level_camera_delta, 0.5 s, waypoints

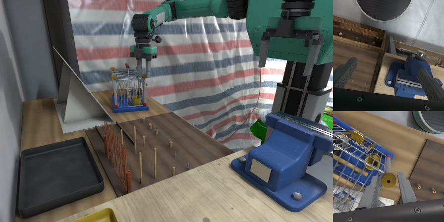R -95 218 934, 1 100 0, 85 0 -52, 32. L 313 104 568, 0 100 0, 59 0 -81, 110. Base. Camera 387, 1 39 92, 100 -2 0

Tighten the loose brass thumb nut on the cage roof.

R500500500500532501483 L500500500500500500500 B500500500
